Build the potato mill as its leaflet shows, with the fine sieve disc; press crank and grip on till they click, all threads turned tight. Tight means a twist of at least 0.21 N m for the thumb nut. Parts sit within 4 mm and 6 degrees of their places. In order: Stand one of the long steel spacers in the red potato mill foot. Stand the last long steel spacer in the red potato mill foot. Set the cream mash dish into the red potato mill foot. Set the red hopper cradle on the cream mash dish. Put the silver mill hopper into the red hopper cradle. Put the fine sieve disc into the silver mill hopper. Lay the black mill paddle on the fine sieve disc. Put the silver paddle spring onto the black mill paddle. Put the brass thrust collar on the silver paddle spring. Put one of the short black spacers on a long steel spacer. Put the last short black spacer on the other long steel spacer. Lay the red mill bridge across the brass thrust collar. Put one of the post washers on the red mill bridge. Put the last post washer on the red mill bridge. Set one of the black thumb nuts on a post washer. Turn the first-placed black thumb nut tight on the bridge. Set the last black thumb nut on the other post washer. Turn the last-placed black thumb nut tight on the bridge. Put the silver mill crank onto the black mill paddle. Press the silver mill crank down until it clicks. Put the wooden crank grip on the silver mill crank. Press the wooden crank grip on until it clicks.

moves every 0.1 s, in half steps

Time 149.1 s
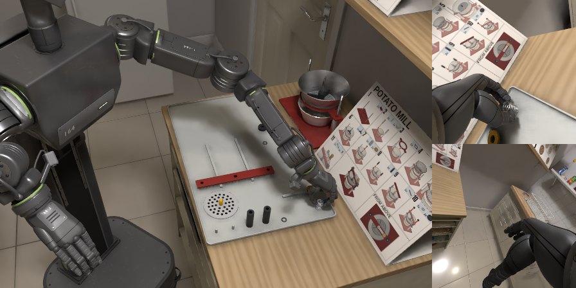C545 R437674358500600500584500445081t513490603i518589604m503590605r489590602l476588586e346649354 L576745439500600500401500516017t513476605i520446606m505446605r491466555l482467550e511677502

Lt500501500i500504500m500504500r501500500l501500501
Lt500498500i500504500m500503500
Lt500494498i499504499m500504499r500500499l500500499
Lt501488496i499504498m500504498r499500497
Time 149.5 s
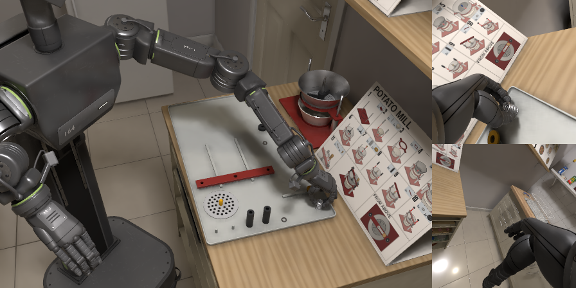C545 R437674358500600500584500445081t513490603i518589604m503590605r489590602l476588586e346649354 L576745439500600500401500516015t513476604i520449605m505447605r492466555l482467550e511677502

Lt501488497
Li500505499m500505498r500500498l501500498
Lr500500498
Li499505499r500500498l501500498
